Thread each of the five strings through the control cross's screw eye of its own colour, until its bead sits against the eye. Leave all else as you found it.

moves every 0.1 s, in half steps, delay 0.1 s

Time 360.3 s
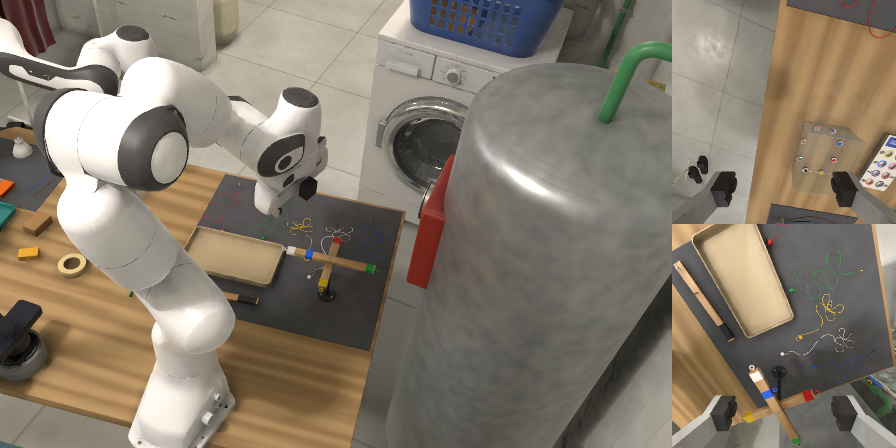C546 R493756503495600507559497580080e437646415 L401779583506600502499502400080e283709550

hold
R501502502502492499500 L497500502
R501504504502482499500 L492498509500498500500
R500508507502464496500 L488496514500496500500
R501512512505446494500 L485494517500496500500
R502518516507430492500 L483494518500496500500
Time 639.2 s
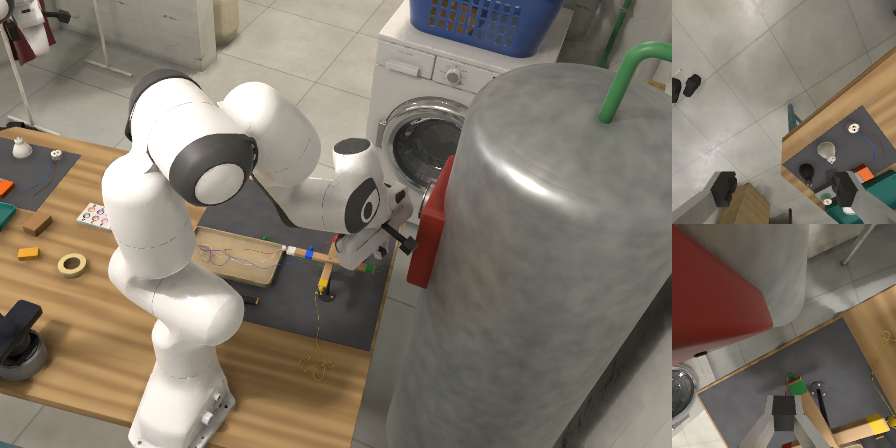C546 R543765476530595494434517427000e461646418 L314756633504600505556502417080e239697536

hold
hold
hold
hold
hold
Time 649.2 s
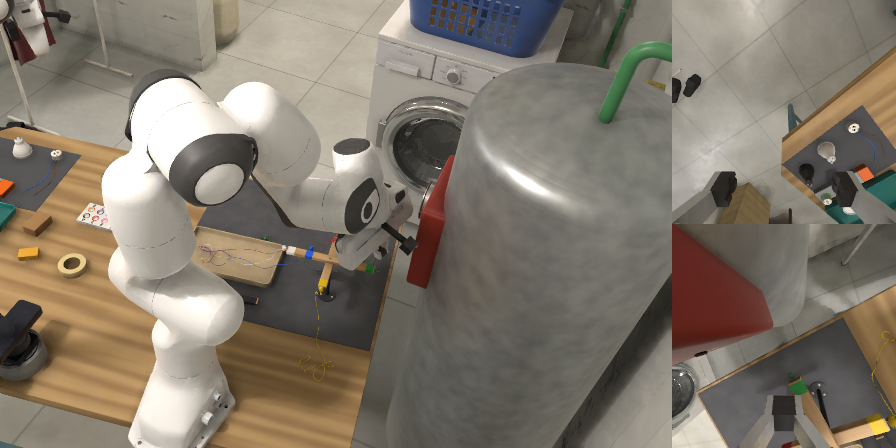C546 R543765476531595496435518427000e461646418 L314756633504600505556502417080e239697536

R506502498508492494500
R507502500510490493500
R509502498510490493500
R508504497508492494500
R506502498510492493500
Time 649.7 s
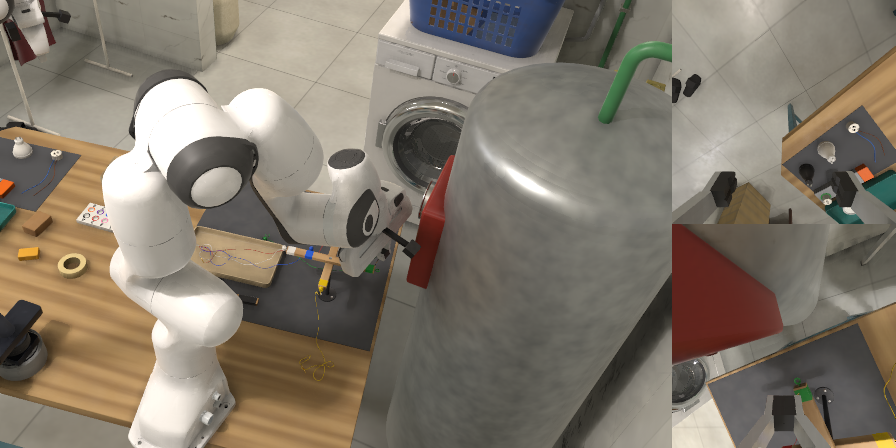C546 R545766476537593506442528423000e463646418 L314756633504600505556502417080e239697536

R507502500510490493500
R507502500509490496500
R504502499508494497500
R502502499505496496500
hold
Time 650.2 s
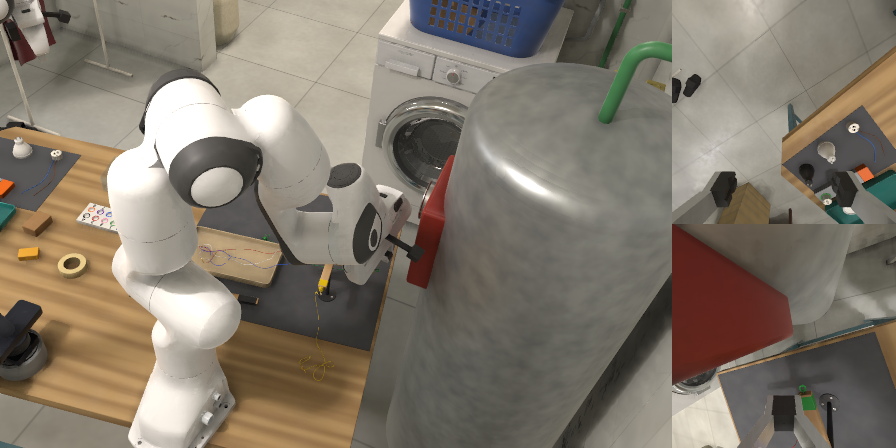C546 R547766476541590516450537422000e465647419 L314756633504600505556502417080e239697536

hold
hold
R500500500
hold
hold
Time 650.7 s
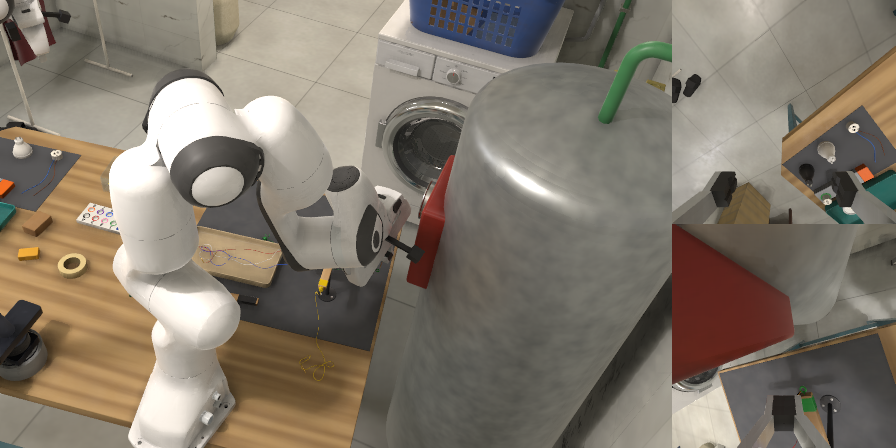C546 R547766476541590517450537422000e465647419 L314756633504600505556502417080e239697536

hold
R502500499
R500502497
hold
R500502497
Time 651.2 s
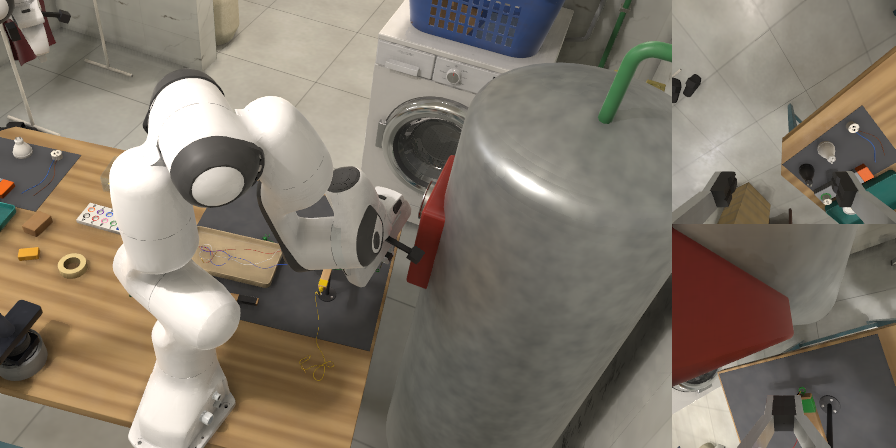C546 R547767475541590517450537422000e465647419 L314756633504600505556502417080e239697536

hold
hold
hold
R498502501
hold
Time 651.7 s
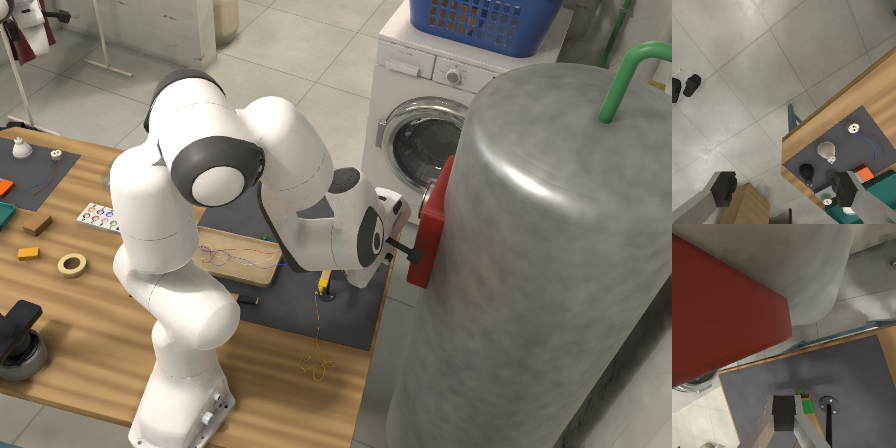C546 R547767475541590517450537422000e465647420 L314756633504600505556502417080e239697536

R498504501
R498504501
R498506501
R498506501
R498506501
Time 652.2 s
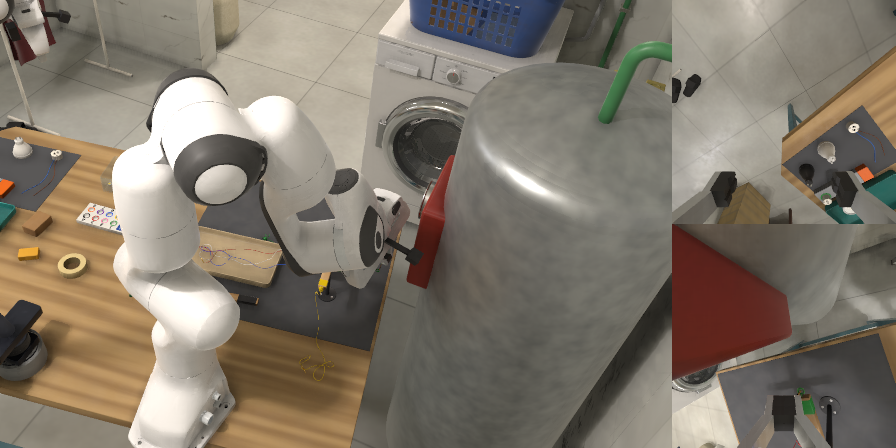C546 R546768476541590517450537422000e466647421 L314756633504600505556502417080e239697536

hold
hold
hold
hold
hold
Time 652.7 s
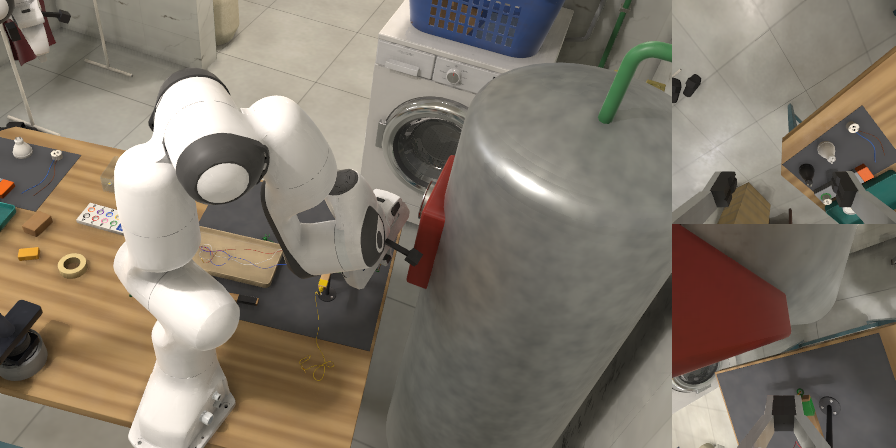C546 R546768476541590517450537422000e467647421 L314756633504600505556502417080e239697536

R498500501
R498502501
R498502501
R500502503
R500502503
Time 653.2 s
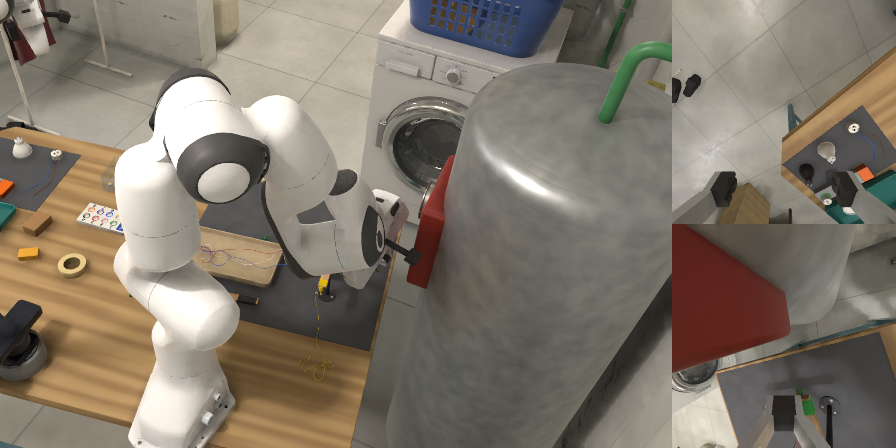C546 R546769476541590517450537422000e467647422 L314756633504600505556502417080e239697536

R498504501
R498504501
R498504501
R498502501
R498502501
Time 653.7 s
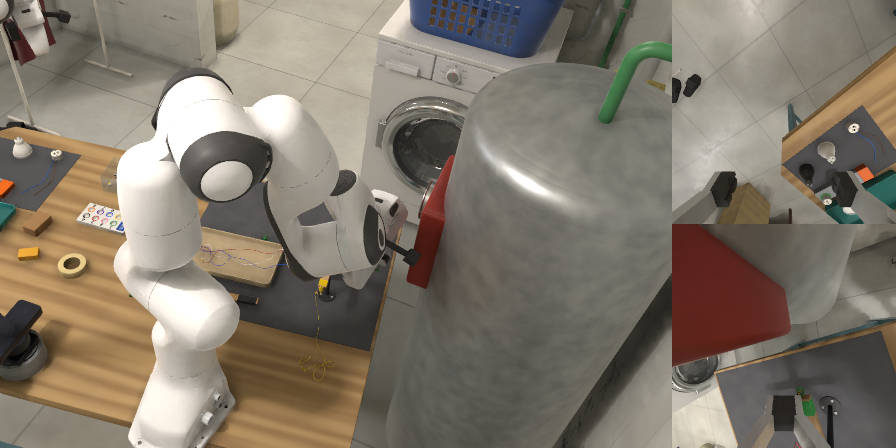C546 R546770476541590517450537422000e468647422 L314756633504600505556502417080e239697536

R498504504
hold
R498504501
R498504501
hold
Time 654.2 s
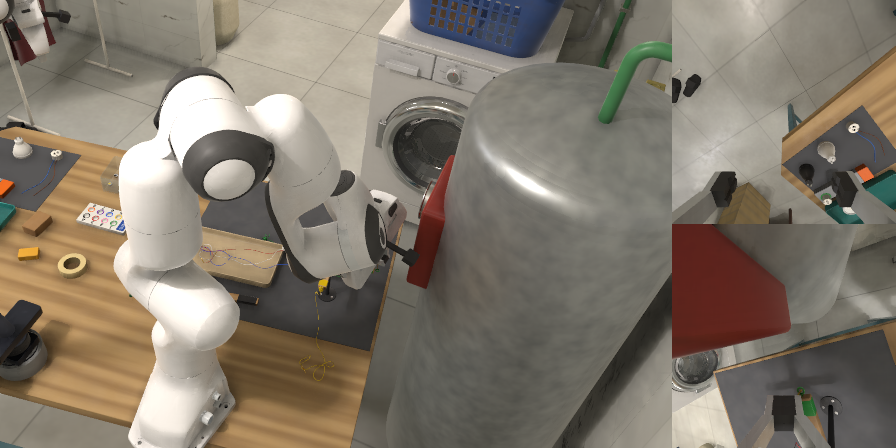C546 R545771477541590517450537422000e468648423 L314756633504600505556502417080e239697536

R500502503
R498504501
R498504501
R498504501
R498506501
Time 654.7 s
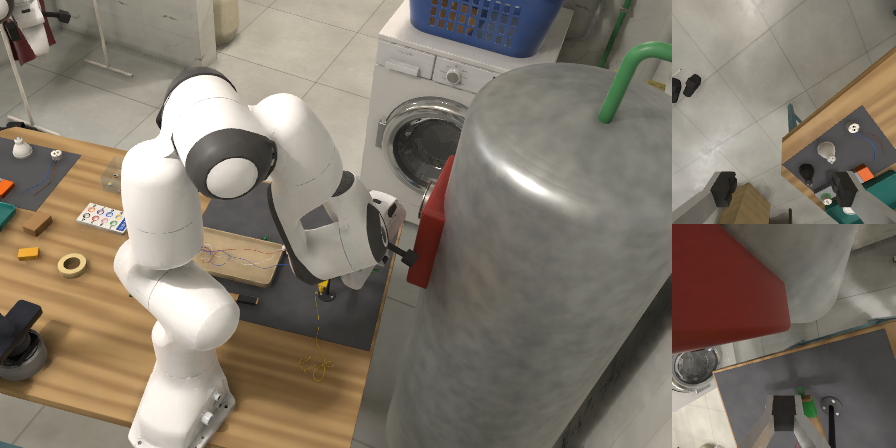C546 R545771478541590517450537422000e469648424 L314756633504600505556502417080e239697536

hold
R500502500
R500502500
hold
hold
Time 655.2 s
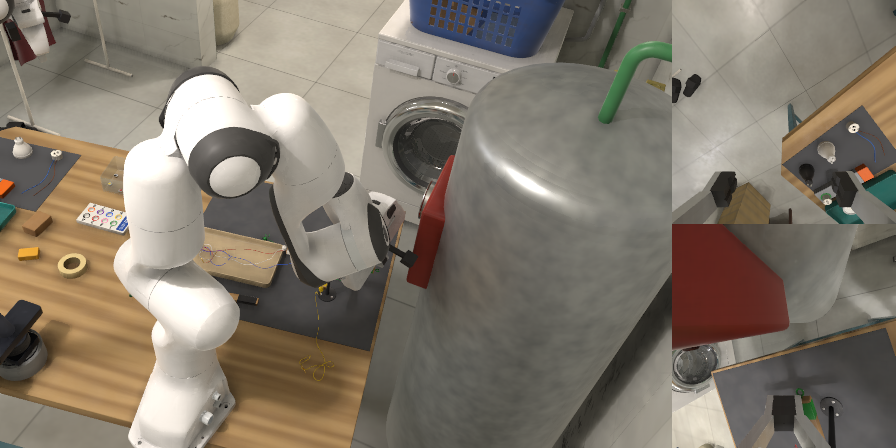C546 R545772478541590517450537422000e470648425 L314756633504600505556502417080e239697536

hold
hold
hold
hold
hold
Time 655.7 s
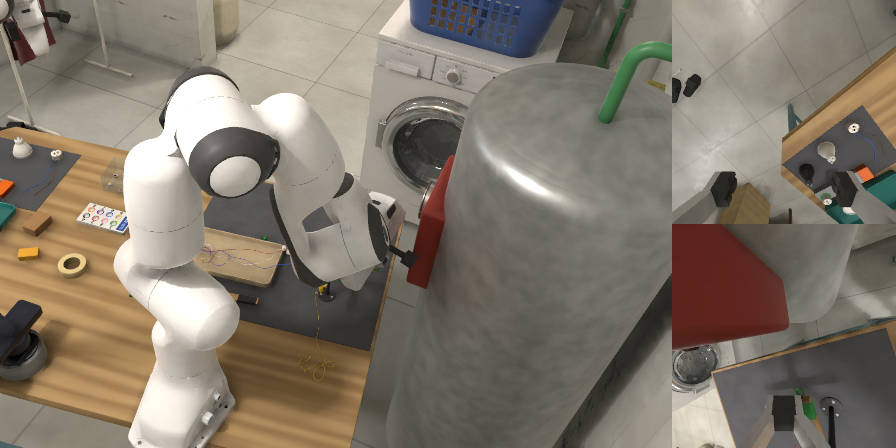C546 R545772478541590517450537422000e470648425 L314756633504600505556502417080e239697536

hold
hold
hold
hold
hold
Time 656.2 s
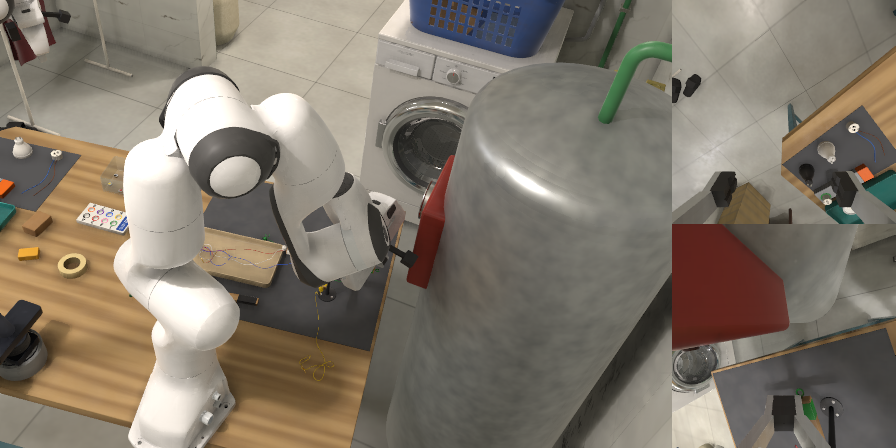C546 R545772478541590517450537422000e470648425 L314756633504600505556502417080e239697536

hold
hold
hold
hold
hold
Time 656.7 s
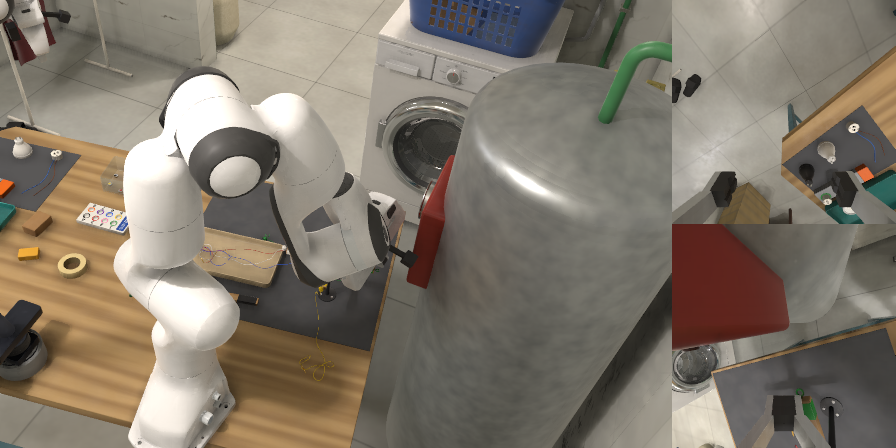C546 R545772478541590517450537422000e470648425 L314756633504600505556502417080e239697536

hold
hold
hold
hold
hold
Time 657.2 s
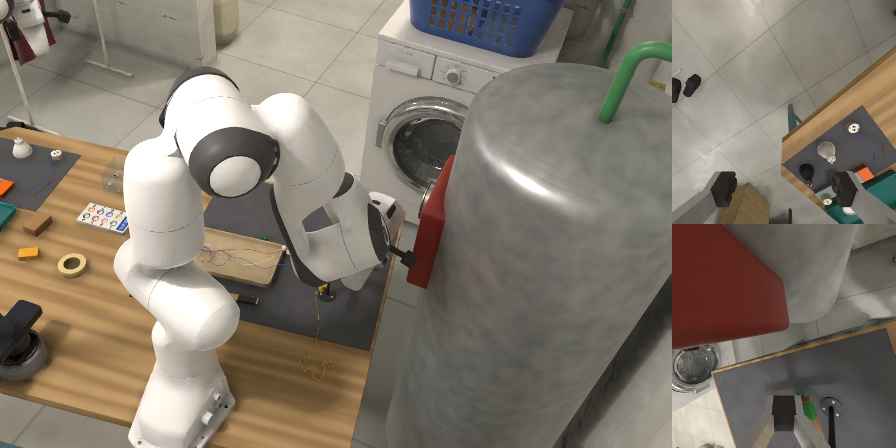C546 R545772478541590517450537422000e470648425 L314756633504600505556502417080e239697536

hold
hold
hold
hold
hold
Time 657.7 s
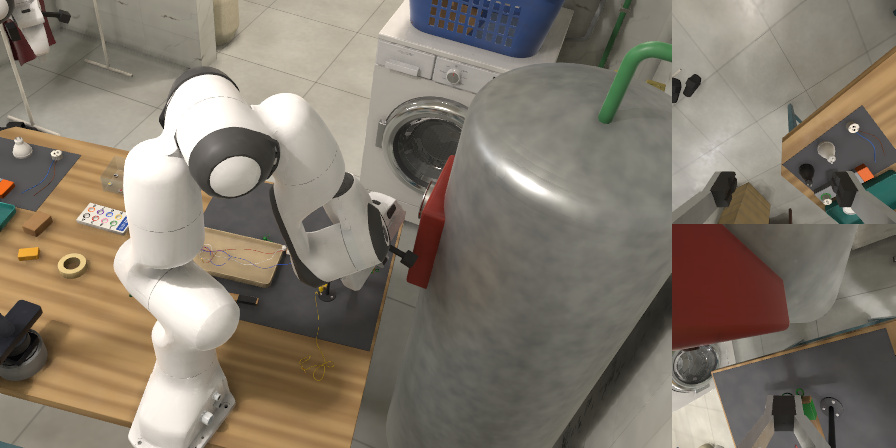C546 R545772478541590517450537422000e470648425 L314756633504600505556502417080e239697536

hold
hold
hold
hold
hold
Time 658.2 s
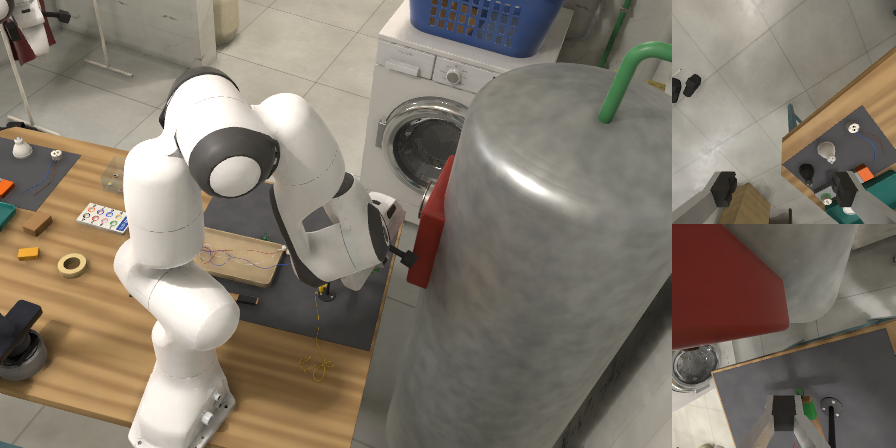C546 R545772478541590517450537422000e470648425 L314756633504600505556502417080e239697536

hold
hold
hold
hold
hold
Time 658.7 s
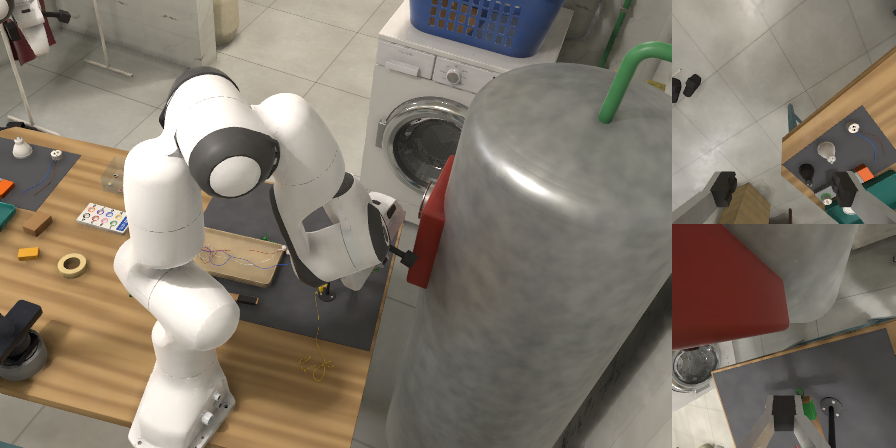C546 R545772478541590517450537422000e470648425 L314756633504600505556502417080e239697536

hold
hold
hold
hold
hold
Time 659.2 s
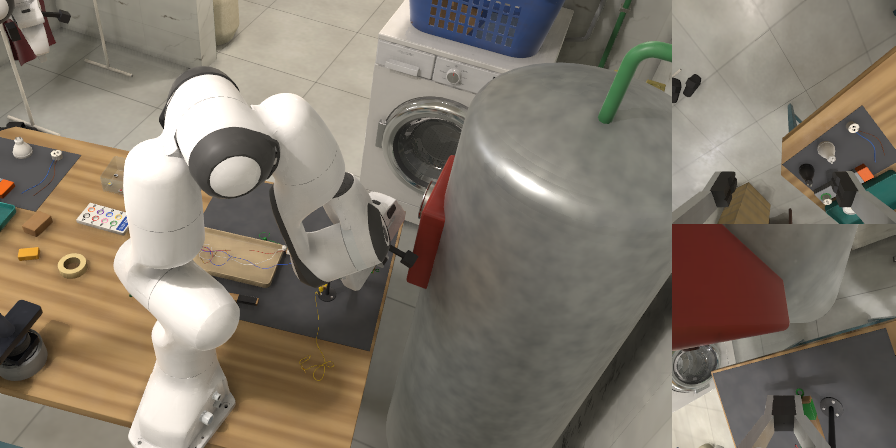C546 R545772478541590517450537422000e470648425 L314756633504600505556502417080e239697536

hold
hold
hold
hold
hold
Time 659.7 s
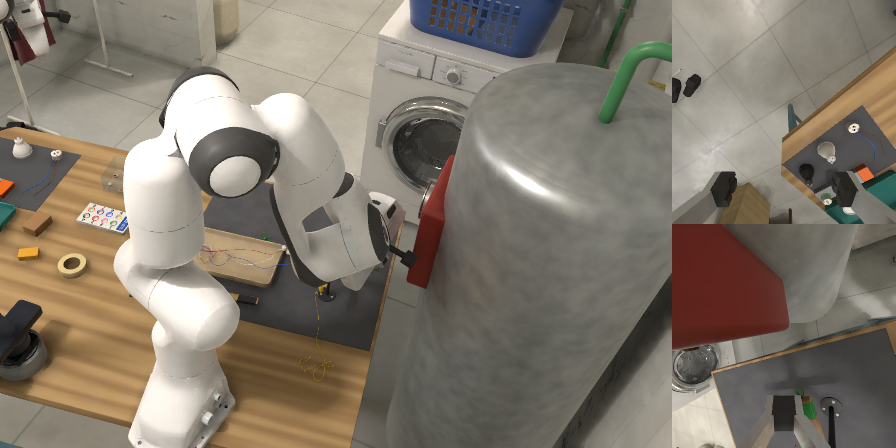C546 R545772478541590517450537422000e470648425 L314756633504600505556502417080e239697536

hold
hold
hold
hold
hold
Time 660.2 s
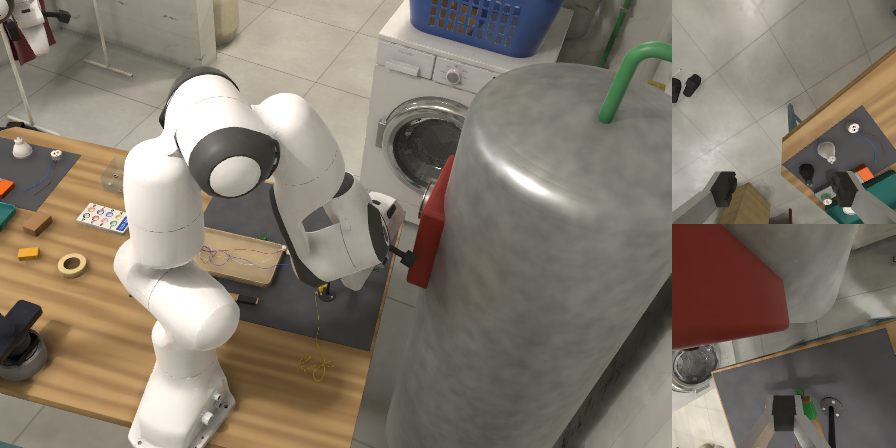C546 R545772478541590517450537422000e470648425 L314756633504600505556502417080e239697536

hold
hold
hold
hold
hold
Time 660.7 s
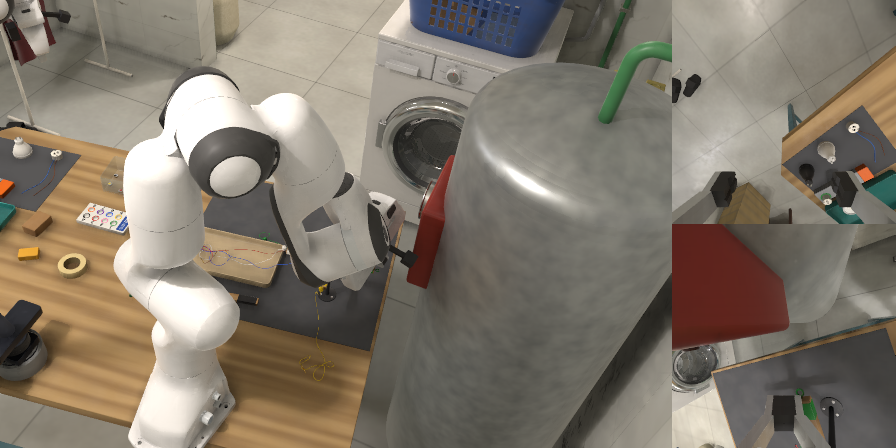C546 R545772478541590517450537422000e470648425 L314756633504600505556502417080e239697536

hold
hold
hold
hold
hold
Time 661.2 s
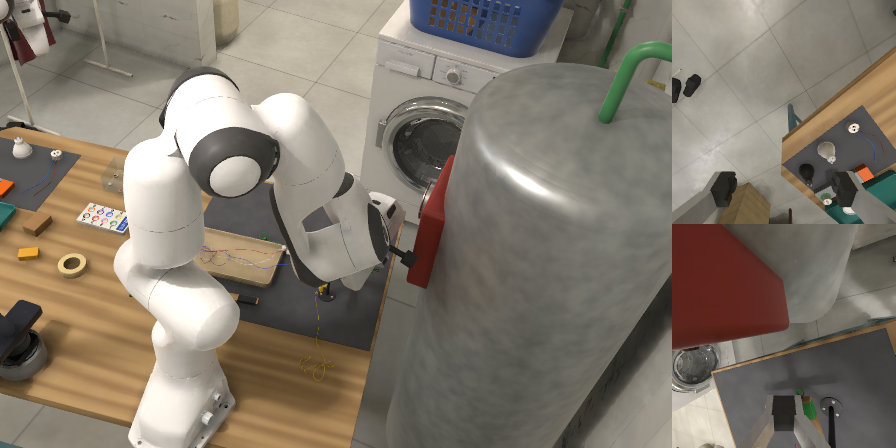C546 R545772478541590517450537422000e470648425 L314756633504600505556502417080e239697536

hold
hold
hold
hold
hold
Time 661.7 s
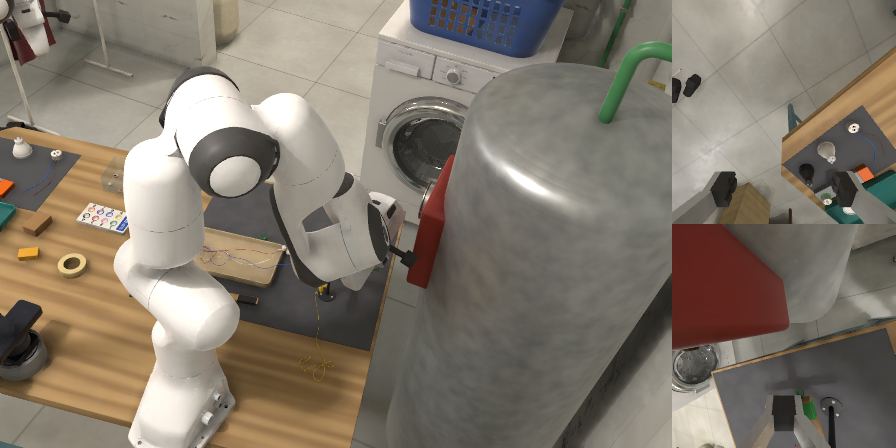C546 R545772478541590517450537422000e470648425 L314756633504600505556502417080e239697536

hold
hold
hold
hold
hold
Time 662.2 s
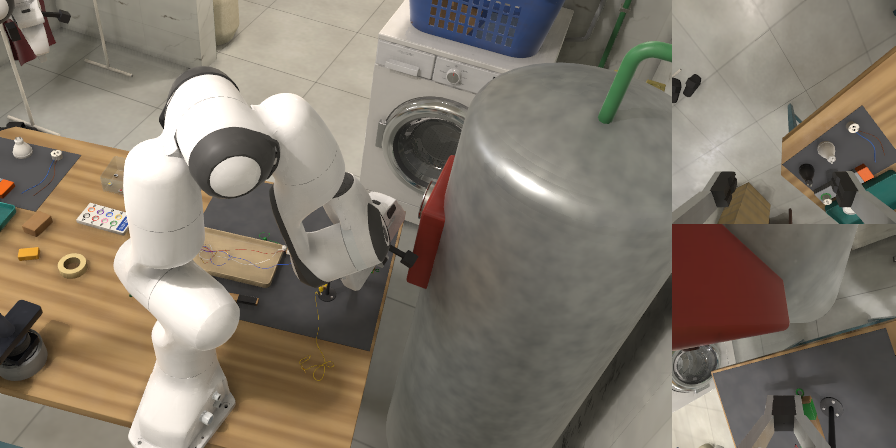C546 R545772478541590517450537422000e470648425 L314756633504600505556502417080e239697536

hold
hold
hold
hold
hold
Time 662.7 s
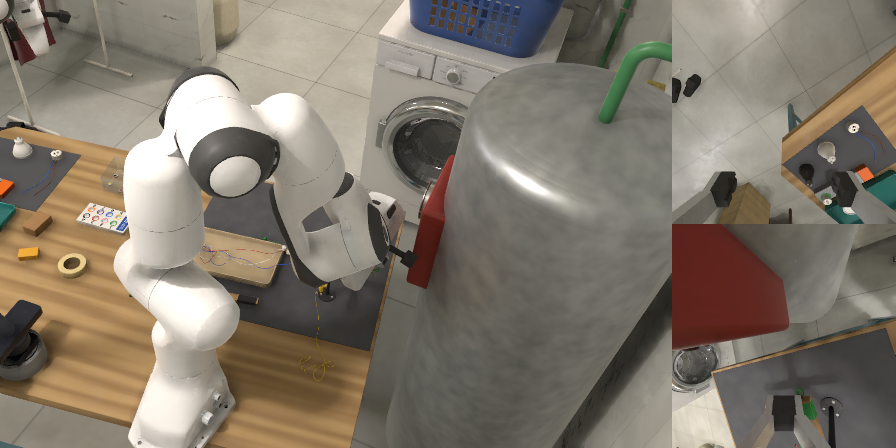C546 R545772478541590517450537422000e470648425 L314756633504600505556502417080e239697536

hold
hold
hold
hold
hold
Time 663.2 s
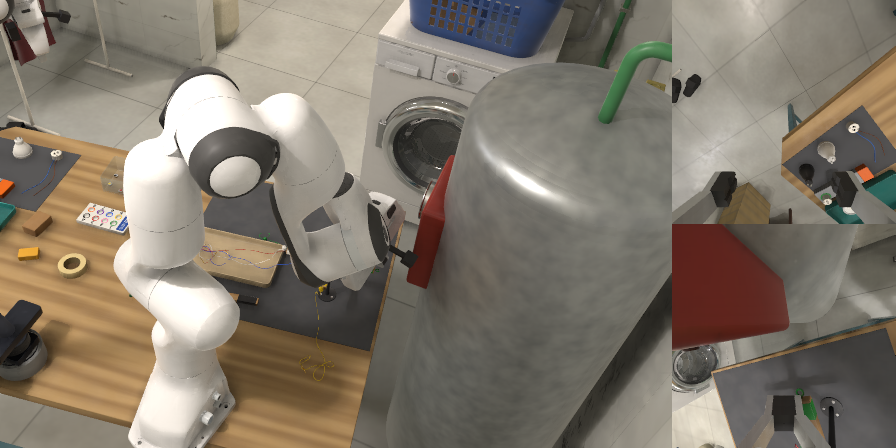C546 R545772478541590517450537422000e470648425 L314756633504600505556502417080e239697536

hold
hold
hold
hold
hold
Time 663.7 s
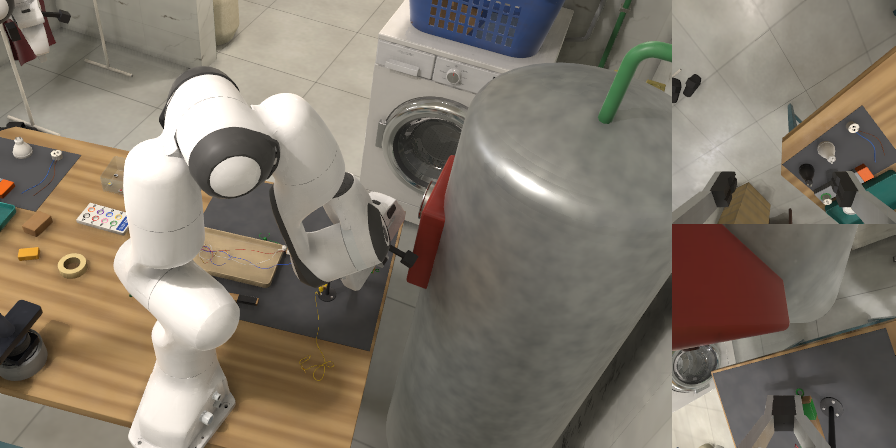C546 R545772478541590517450537422000e470648425 L314756633504600505556502417080e239697536

hold
hold
hold
hold
hold
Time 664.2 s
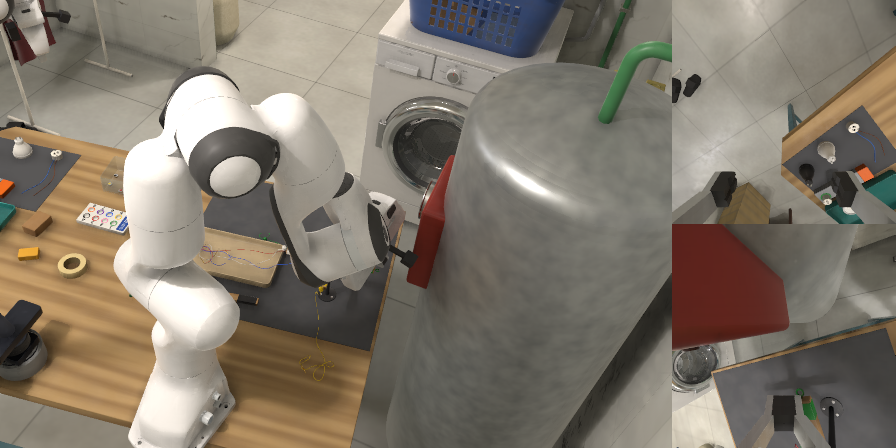C546 R545772478541590517450537422000e470648425 L314756633504600505556502417080e239697536

hold
hold
hold
hold
hold
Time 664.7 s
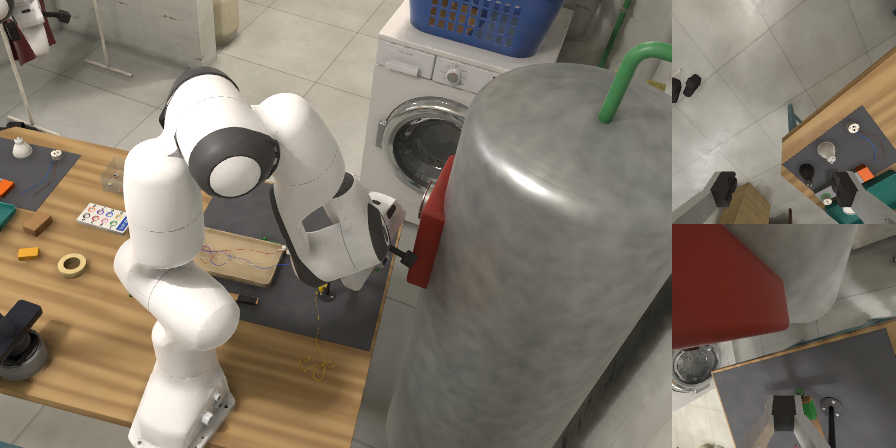C546 R545772478541590517450537422000e470648425 L314756633504600505556502417080e239697536

hold
hold
hold
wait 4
R500496500
R500490500
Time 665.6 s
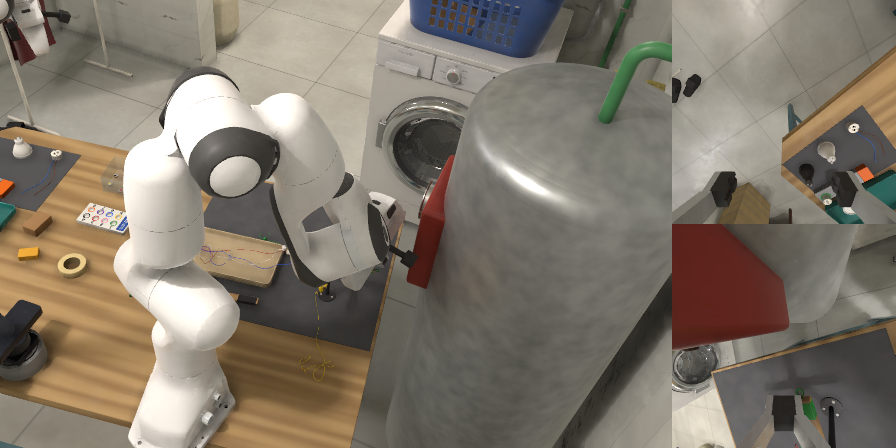C546 R545772478541590517450537422000e470648425 L314756633504600505556502417080e239697536

R500484500
R500482500
R503482498
R505486494
R506490491
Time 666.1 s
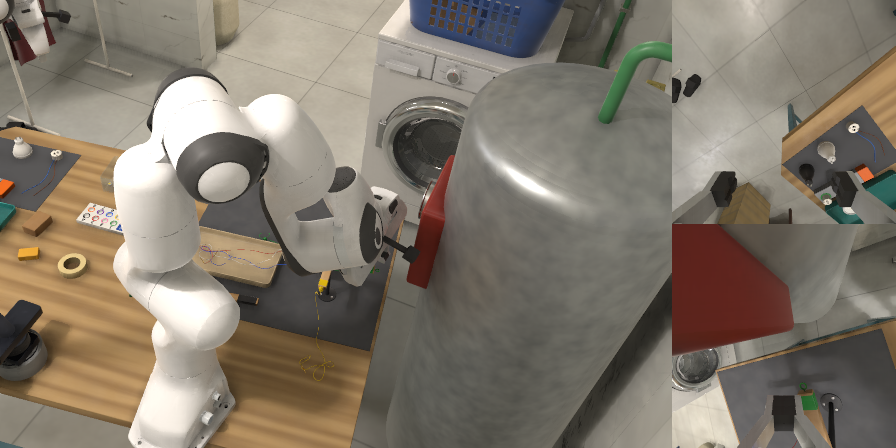C546 R545768477541590517450537422000e466647421 L314756633504600505556502417080e239697536

R507492490
R510490490
R510490490
R507492492
R506496495
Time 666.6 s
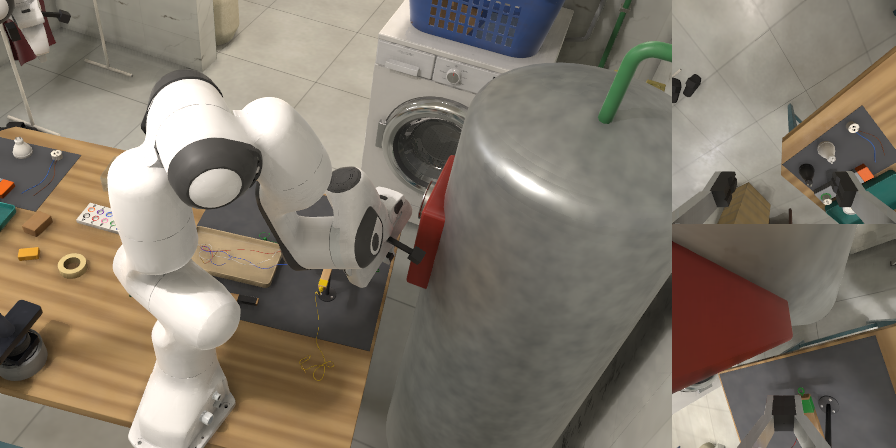C546 R548765474541590517450537422000e464646418 L314756633504600505556502417080e239697536

R503498498
hold
hold
hold
hold
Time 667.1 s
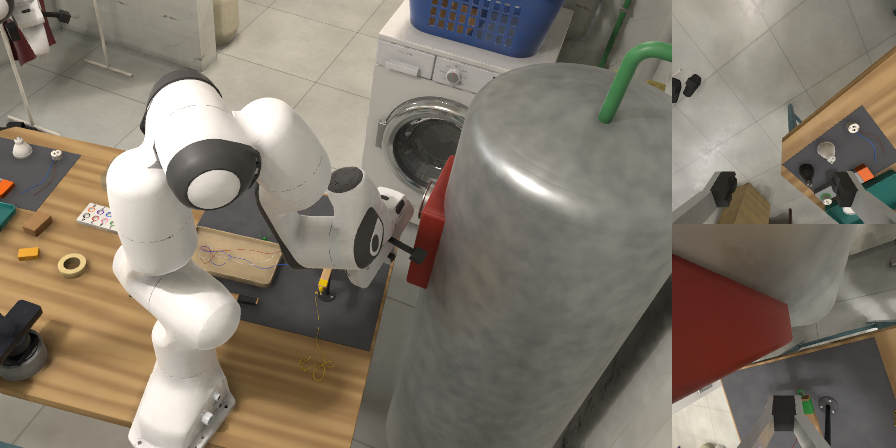C546 R548765474541590517450537422000e464646418 L314756633504600505556502417080e239697536

hold
hold
hold
hold
hold
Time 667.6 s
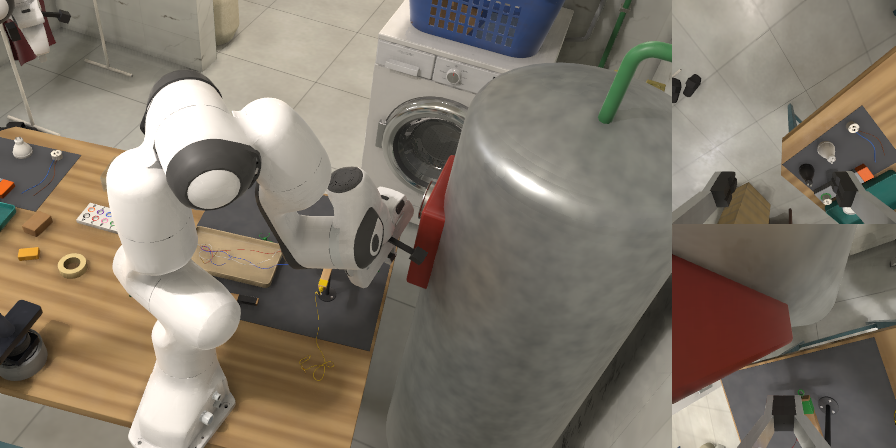C546 R548765474541590517450537422000e464646418 L314756633504600505556502417080e239697536

hold
hold
hold
hold
hold
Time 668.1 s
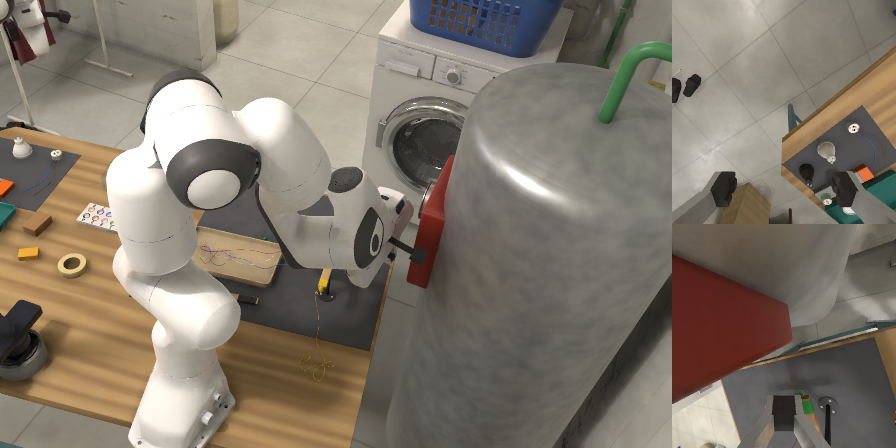C546 R548765474541590517450537422000e464646418 L314756633504600505556502417080e239697536

hold
hold
hold
hold
hold
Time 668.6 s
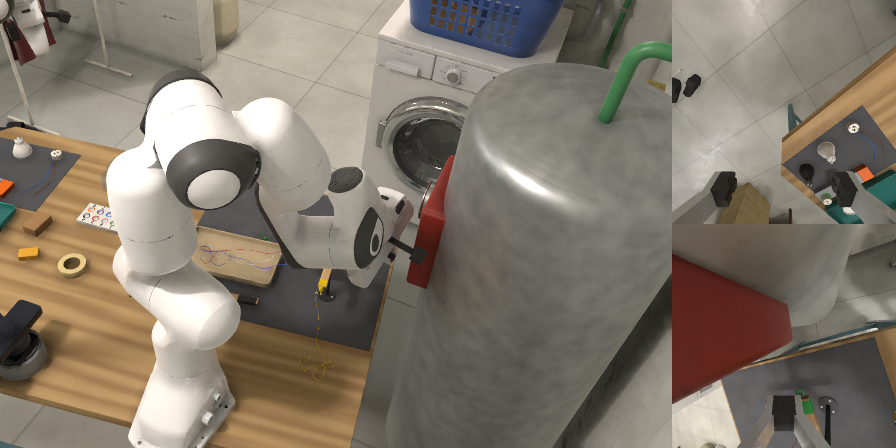C546 R548765474541590517450537422000e464646418 L314756633504600505556502417080e239697536

hold
hold
hold
hold
hold
